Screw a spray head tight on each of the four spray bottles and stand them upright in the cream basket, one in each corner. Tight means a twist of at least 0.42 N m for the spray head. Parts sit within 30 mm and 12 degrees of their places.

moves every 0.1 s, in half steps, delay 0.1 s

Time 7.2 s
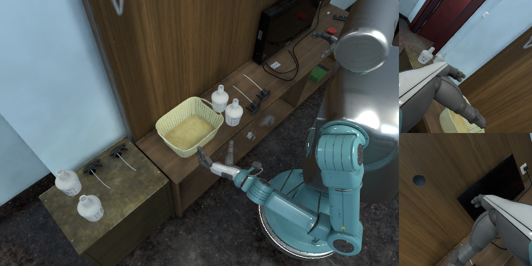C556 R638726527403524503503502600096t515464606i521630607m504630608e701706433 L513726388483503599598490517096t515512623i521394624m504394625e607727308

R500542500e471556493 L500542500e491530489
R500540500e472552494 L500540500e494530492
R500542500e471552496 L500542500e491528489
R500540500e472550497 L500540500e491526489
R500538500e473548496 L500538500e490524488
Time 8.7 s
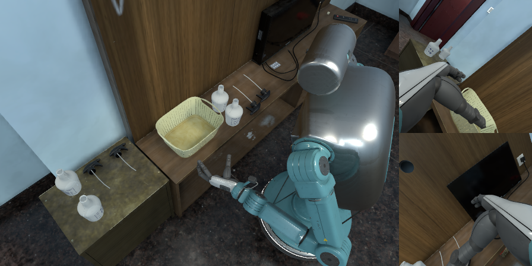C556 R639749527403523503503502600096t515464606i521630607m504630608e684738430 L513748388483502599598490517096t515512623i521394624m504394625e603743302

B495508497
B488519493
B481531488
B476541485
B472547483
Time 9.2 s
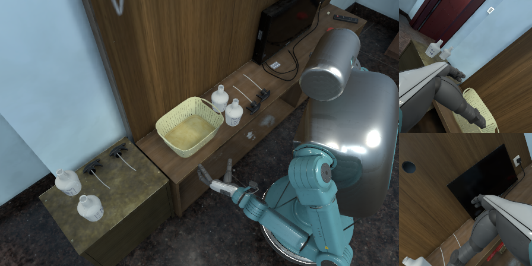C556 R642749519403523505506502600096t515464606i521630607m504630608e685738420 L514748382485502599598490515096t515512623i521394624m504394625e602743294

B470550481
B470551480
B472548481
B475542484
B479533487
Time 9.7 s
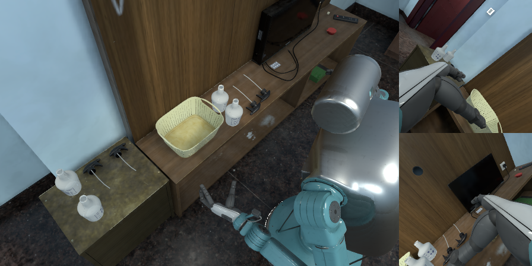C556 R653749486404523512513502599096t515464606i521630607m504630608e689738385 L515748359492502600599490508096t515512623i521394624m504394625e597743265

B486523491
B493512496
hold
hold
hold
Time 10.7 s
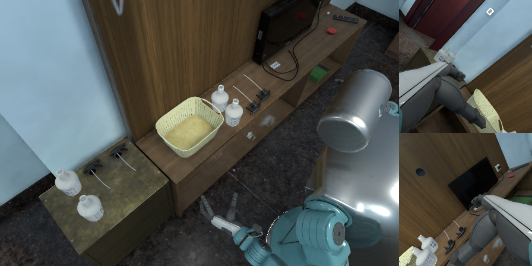C556 R657749474404523515516502599096t515464607i521629608m504630609e690738371 L516749350496503600600492505096t515512623i521395624m504394625e595743254

R494488531491510518500t500512509i500487510m500487510 L511510520488516523500t500489501i500512501m500512500
R492490535491512518500t501509506 L513510523486518527500t500488500i500512500m500512500
R487492534491512518500t501505503i500494504m500494504 L515510524484520528500t500488500i500511500m500512500
R484492531491510518500t500504502 L513510525486520530500t500488500i500510500m500512500
R482494528493508516500t500503502i500496502m500497501 L513510525486518530500t500488500i500511500m500512500
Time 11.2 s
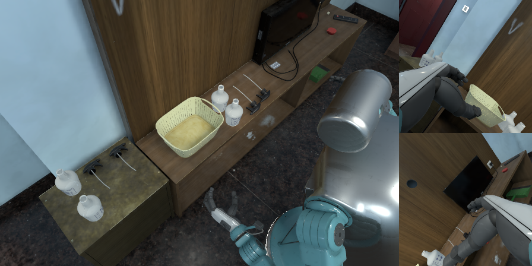C556 R654745482403508523524514596096t516479618i521614619m504615621e693737375 L520752356510516598598515488064t515493624i521415626m504414625e579740246

R480496526493508514500t500513504i500485505m500491502 L514510527484518528500t500494500i500503500m500501500
R476500525493508511500t500497498i500499500m500499500 L514510527484520528500t501477496i500514498m500507498
R474504522493508511500t500503500i500500499m501500500 L514512527484520528500t500499500i500503500m500503500
R470506517495506509500t500495498i500508497m500504499 L514512527486518527500t500494499i500506499m500505500
R469508515495506507500i500504499 L517510530486518527500t499508501i500496500m500500501
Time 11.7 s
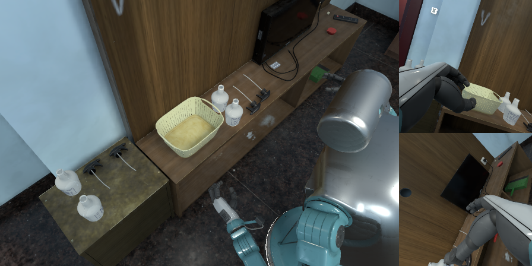C556 R648745489404498529528523593096t515484620i521609621m504611622e694738380 L524755363519534592587537468037t516477624i521427625m504424625e564738245

R465510514497506505500 L517510530484520528500i500497500
R462512510497504503500 L517512530484520528500
R458514509497504503500 L517514530487520529500
R455518506 L517514530487518529500
R454522504499502498500 L515512531484518528500
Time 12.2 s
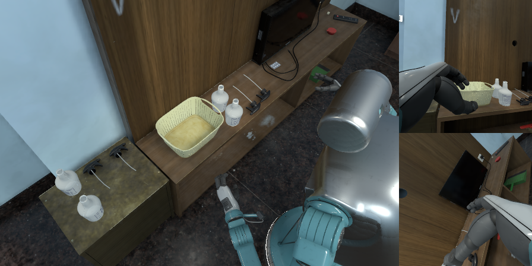C556 R638748492406496534531527591096t515481619i521613620m504613621e696738384 L528759371524551583568552448043t515482624i521424625m504424625e552739249

R450522502 L517512533484520528500
R448526499500502497500 L519514533487520529500
R445528496501500494500e526478557 L519516533487520529500
R442530493502500493500e521482558 L519514536487518529500
R441534491501500492500e507494556 L519516536486518530500
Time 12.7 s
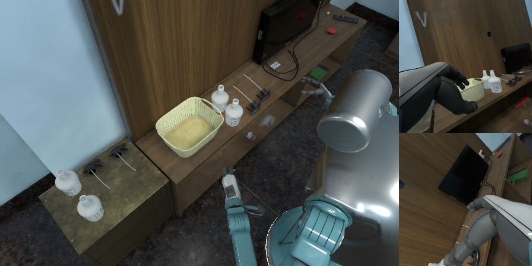C556 R624755492406498534533526591096t515481619i521613620m504613621e700735395 L533764379521568570542559431043t515482624i521424625m504424625e542740256

R439536488501498492500e495506551 L520516538484520528500
R435538486502498490500e486516545 L520516538486520527500
R433540485504498489500 L519518539487518529500
R432540483504496489500 L520520540487518529500
R431542482505496488500 L521520542487520529500
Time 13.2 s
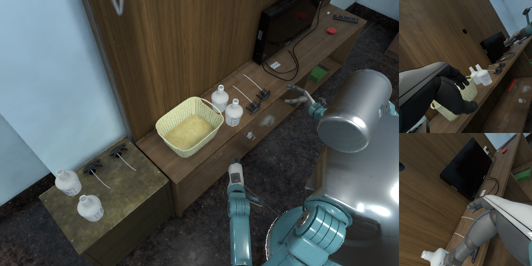C556 R607765488406505534534520592096t515481619i521613620m504613621e698738407 L538769389512581558513556418043t515482624i521424625m504424625e533743268

R429544480504496486500 L521520542487520529500
R427544477504496486500 L523522543486518530500
R427544477506496485500 L524522545486518530500
R428546479506496485500 L522522546487518529500
R431544479506496485500 L521524548487518529500
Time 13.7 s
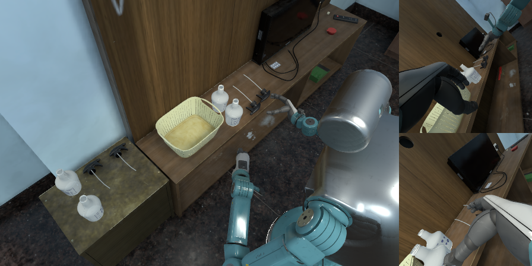C556 R587777482406515531533511594096t515481619i521613620m504613621e686748412 L543775401497589546484545412043t515482624i521424625m504424625e527746285

R433542478506494485500 L522528549487518529500
R437540479505494488500 L523530551487518529500
R440536484504496489500 L524530555486518530500
R449528488504496489500 L524530555488516530500
R462520495504498492500 L521528548490514526500
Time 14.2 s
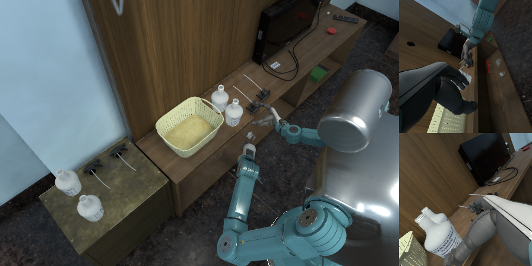C556 R570788477407525528530502595096t515481619i521613620m504613621e671757413 L549783414479591536459525412043t515482624i521424625m504424625e526747305

R475514497502498496500 L516524539491512520500
R487506500 L509512524495508512500
R496502501499500498500
R500500500 L500500500
hold
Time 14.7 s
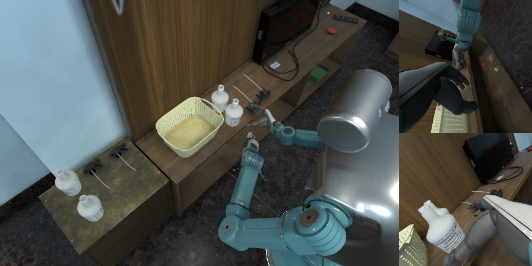C556 R565791477408528528529500596096t515481619i521613620m504613621e665759414 L551787421470589533450515415043t515482624i521424625m504424625e528747318

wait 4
R501500502
hold
hold
hold
R478506505
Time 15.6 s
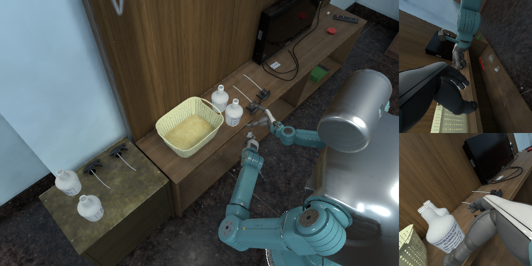C556 R565791477408528528529500596096t515481619i521613620m504613621e665759414 L551787421470590533450515415043t515482624i521424625m504424625e528747317

R458512511
R445516514
R443518516t500502502i500496502m500498502
R440518518t500507505i500491505m500492504
R441518520t500512505i500488504m500488503
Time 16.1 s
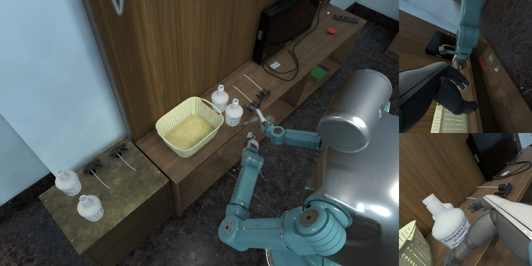C556 R553794480408527528529500596096t515481620i521610622m504612623e654761416 L551787421470590533450515415043t515482624i521424625m504424625e528747317

R447516517t500513504i500488503m500488502
R456512513500500500500t500513502i500492501m500489501
R472508507t500506500i500491500m500488500
R488504505t500501500i500488500m500488500
Rt499503500i500488500m500488500
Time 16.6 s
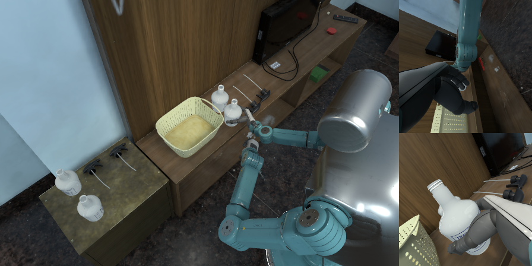C556 R542798483408527528529500596079t516498625i521593625m504592625e640761419 L551787421470590533450515415043t515482624i521424625m504424625e528747317

R500500500t499501500i500499500m500497500
Rt500512501i500499500m500501499
Rt501520501i500494500m500499499
R500496500t501524500i500488500m500495499
R500478500t501519500i500486500m500492499
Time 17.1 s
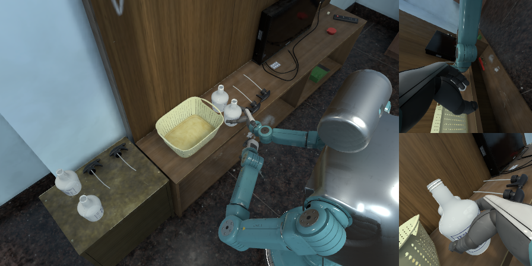C556 R542798483408527528529500596071t516503625i521590625m504589625e639761419 L551787421470590533450515415043t515482624i521424625m504424625e528747317

R502454499503498500500t501519499i499483499m500489499
R509434492511492504500 L497502505
R520426486518486506500i499485500 L494502508498500501500
R529428476522482508500 L493504511498502504500
R536436468523480509500 L493504511498502504500
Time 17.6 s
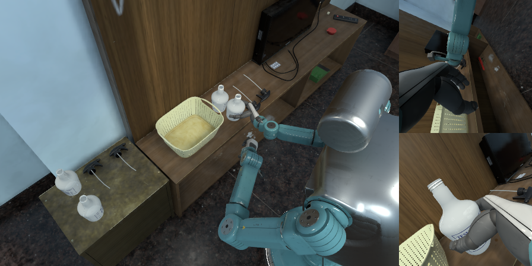C556 R544783481405522524522492597067t516504624i521586625m504586625e647761419 L550788422470590533450514415043t515482624i521424625m504424625e528746318

R533450471519484508500 L493506511498502504500
R522462479514488507500 L496504508498502504500
R511480491508492504500
R503494497
hold
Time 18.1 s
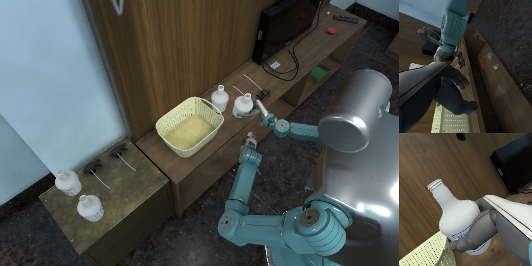C556 R551772475402515515512480597066t516504624i521586625m504586625e660759420 L549789424468589532448512415043t515482624i521424625m504424625e528745321

R500500500
B501499500
B503494497
B508486492
B514475487
L500502503 B519466482
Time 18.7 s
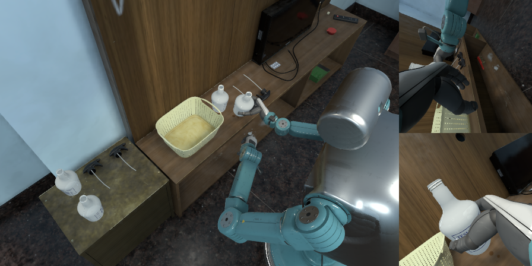C556 R552772479402515516513480597066t516504624i521586625m504586625e661759423 L550788428468589533447512416043t515482624i521424625m504424625e528745325

B522458477
B526452473
Rt500520500 B528447471
B530444470
B530443470
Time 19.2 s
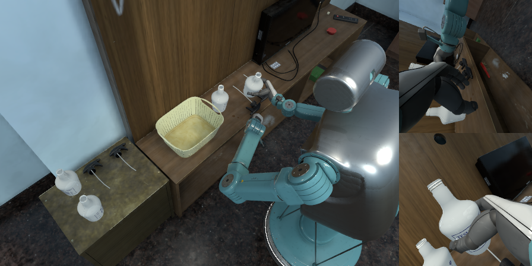C556 R570772514404515525522480596066t515504624i521586625m504586625e673759448 L563789463471589535440512421043t515482624i521424625m504424625e532745363

B529445470
B527448472
B525453475
B522460478
B517469482
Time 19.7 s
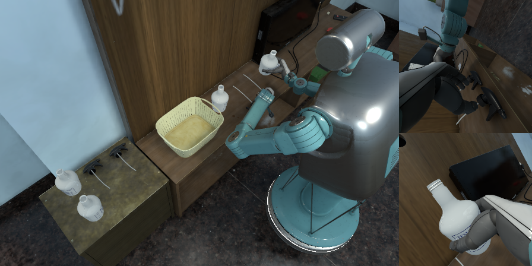C556 R596773554408515535532480593066t515504624i521586625m504586625e691759477 L583789504475589538431511428043t515482624i521424625m504424625e541745408

B512478487
B507487493
hold
hold
hold
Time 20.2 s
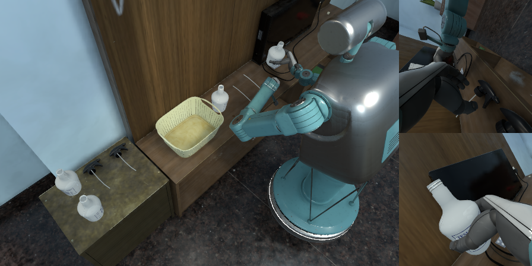C556 R607773568409515539536480591066t515504624i521586625m504586625e699759487 L592789519477589539428511431043t515482624i521424625m504424625e546745424

hold
hold
hold
L519500510499502506500
L536500522498504510500
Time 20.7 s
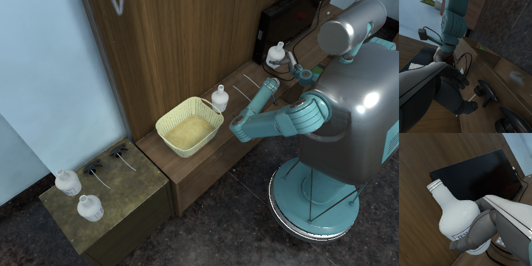C556 R606772567409515539536480591066t515504624i521586625m504586625e698759487 L592789519476589539428511431044t515482624i521424625m504424625e545745424

L540504527499504511500
L532506523499504511500
L519504513
hold
hold
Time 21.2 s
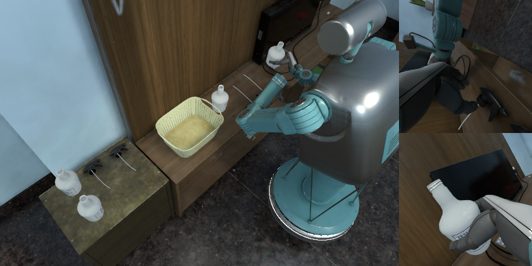C556 R606772568409515539536480591066t515504624i521586625m504586625e698759487 L600790524470587539426504433044t515482624i521424625m504424625e553745432

hold
L494520508
L487540516
L484550521
L482550522
L484546521
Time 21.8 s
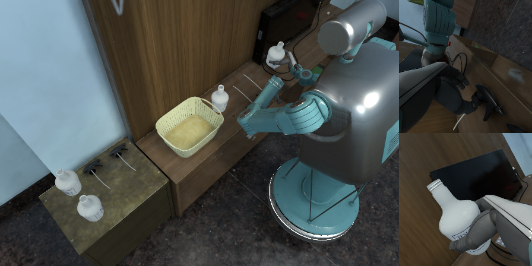C556 R606772568409515539536480591066t515504624i521586625m504586625e698759487 L597797527470587539426504433044t515482624i521424625m504424625e555745433

L487538519t500497500i500502500m500503500
L492524512t500495500i500504500m500505500
L497512505i500504500m500505500
Lt500496500i500504500m500505500
Lt500496500i500504500m500505500
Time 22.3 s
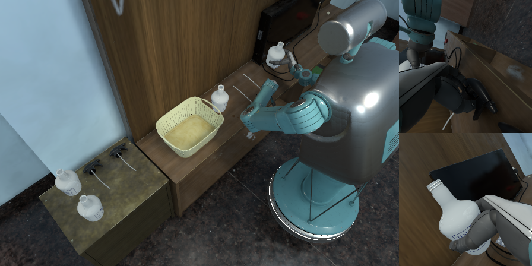C556 R606772568409515539536480591066t515504624i521586625m504586625e698759487 L594805531471587539426505433036t515478624i521428625m504428625e558745436

Li500504500m500505500
Lt500501500i500504500m500501500
Li500504500m500500499
Lt501492499m500503499
Lt502483496i500507498m500506498
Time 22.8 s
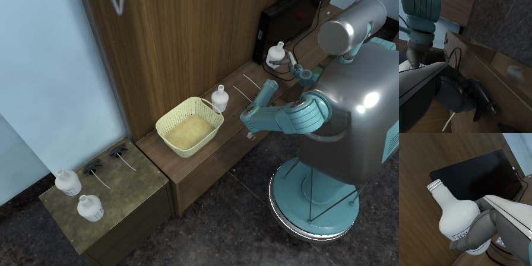C556 R606772568409515539536480591066t515504624i521586625m504586625e698759487 L595805531471587539426505433032t515478624i521432625m504432626e558745436

L499500498t502477494i500511497m500508498
hold
Li499512496m500509497
Rt502520500m500493500
hold
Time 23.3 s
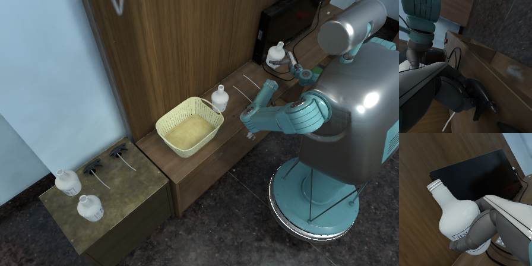C556 R606772568409515539536480591066t515504624i521586625m504586625e698759487 L594805530471587539426505433028t515475624i521433625m504432625e558745435

R497500497 L500486500502502499500
R492500494503498500500 L500460500
R487500490506496501500 L497444497501498492500
R483498488507496502500 L496448493501494476500
R480498485507496502500 L495452491501494466500
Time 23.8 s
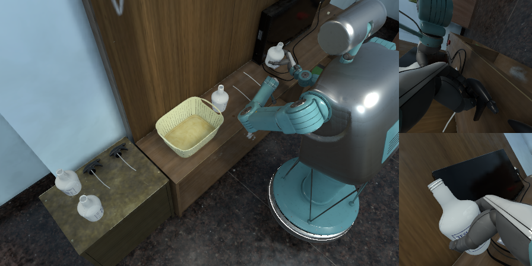C556 R605772566409514538535479591066t516504625i520586625m504586626e698759487 L594798530473588540426507433028t515475624i521433625m504433625e554744435

R479500484507494502500 L495448488501494463500
R480500485508494504500 L494442487502494462500
R480498485508496504500 L493438482502494462500
R479498484508496501500 L494432479501494463500e462490469
R479498484508494501500 L495428478502492465500e465490469
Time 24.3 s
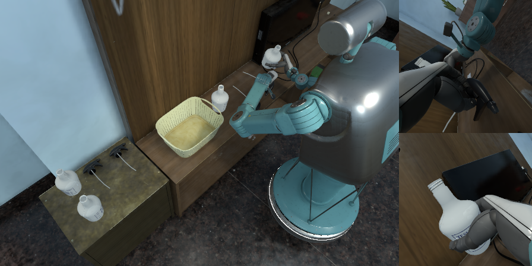C556 R599772562407509535531473591066t516504625i520586625m504586626e696759489 L594784527501591540436532430028t515475624i521433625m504433625e545743427

R479500484507494502500 L495424475502492465500e468494467
R480500485507494502500t500519499i500487499 L496422473501494463500e472498466
R479500484507494502500 L496420473502494462500e476498465
R480498485508494501500 L496418473502494462500e481498467
R480496485508496504500 L497418471501494463500
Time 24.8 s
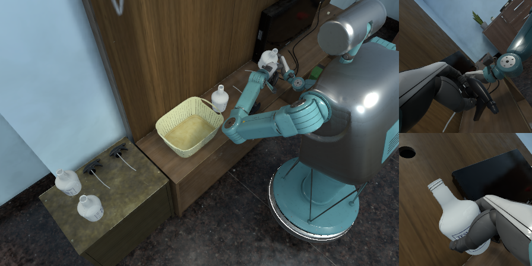C556 R594772558405505530527467590066t515504624i521586625m504586626e693759491 L594762520529585543456552427028t515475624i521433625m504433625e537741418

R479500484507496502500 L497418471501494463500
R479498484507494502500 L497418471502494462500
R480498485508494501500 L497420471502494462500
R480500485510494502500 L497424474502494465500
R479500484508494504500 L498428476502494465500t500479494
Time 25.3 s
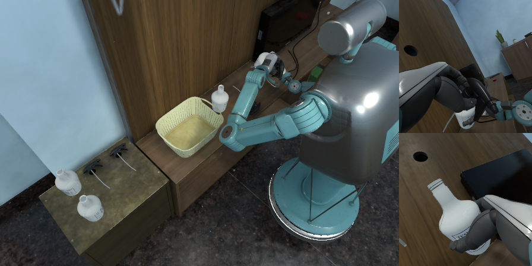C556 R588771553403501526524461589066t515504624i521585625m504586626e690759493 L594740512553570547480565426028t515475624i521433625m504433625e534742410

R479500484507494502500 L498434476502494462500
R477498485508496501500 L498438476502494462500
R477498485508496501500 L498444478501494463500
R480498485507494502500 L499452483501494463500
R480498485507494502500 L499460486504492463500
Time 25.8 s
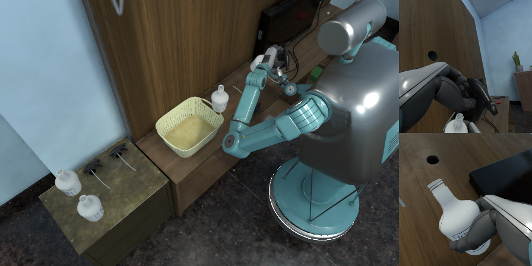C556 R582771549402497522520454586066t515504624i521585625m504586626e685760495 L594721506571548552508568427028t514475624i521433625m504433625e538747403

R479500484508494501500 L500470490504492463500
R478498482510494502500 L498480494502494467500
R477498485508494504500 L497490497500496474500
R483500488507496502500 L499496498502498483500
R492500494503498500500
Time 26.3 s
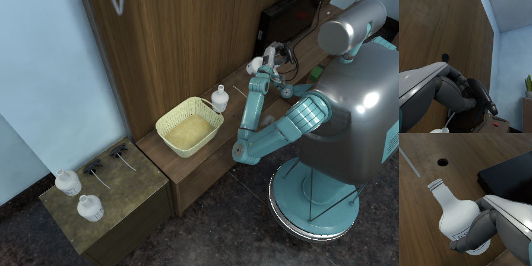C556 R577770544401493516517448584066t515504624i521585625m504586626e680760497 L594713504579524557532563429028t514475624i521433625m504433625e548754399

R499500498
hold
hold
R500496497 L502506509496498501500
R503490495 L503514516493496501500
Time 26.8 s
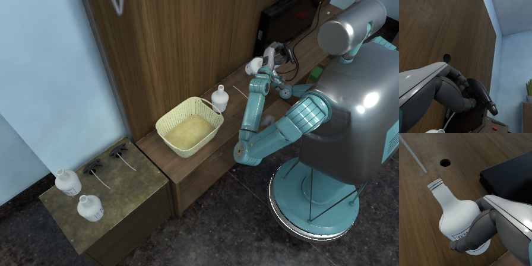C556 R575770543401493515516447583066t515504624i521585625m504586626e679760497 L594713504579521557534562430028t514475624i521433625m504433625e549755399

R505486491 L498526520
R507482486 L494536518
R507478484 L491542520
R509476482 L489546524
R509474482 L487548529
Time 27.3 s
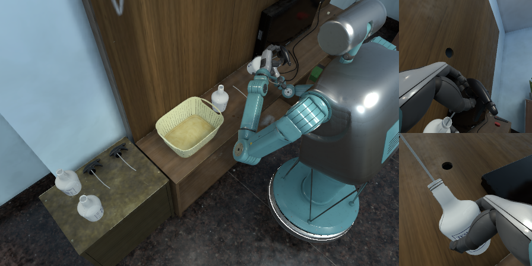C556 R577765540401493515516447583066t515504624i521585625m504586626e683760495 L593721509578523558535560429028t514475624i521433625m504433625e548754400

R510472481 L487546531
R509474482 L487544529
R506480485 L485538525498500501500
R504488492 L486524514
Le485480510
